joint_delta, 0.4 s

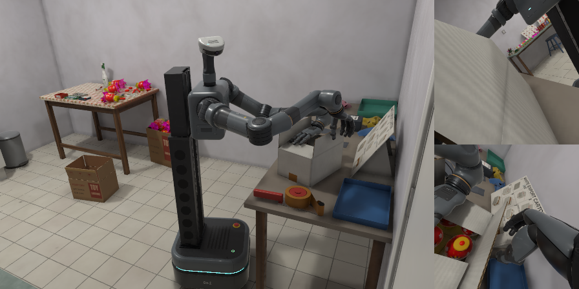R joints 67 60 -51 97 82 -65 8, 658 -138 235, 0 0 -100, 75 66 0, 50, tips 17 13 123, 27 80 125, 6 80 125, -16 81 121. L joints 48 18 -26 72 105 -102 -76, 509 -23 107, -28 -36 -89, 55 70 -46, 61, tips 24 -70 91, 33 -142 97, 6 -153 101, -22 -147 94. Torso joints 581. Base. Camera 325 -1570 820, -15 90 -40, 99 14 -5

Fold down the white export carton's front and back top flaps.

R502497499494501499497500t500500500i500500499m500500500r500500500 L489500495499490508492502t500501501i500500499m500500500r500500500 T499 B500500500
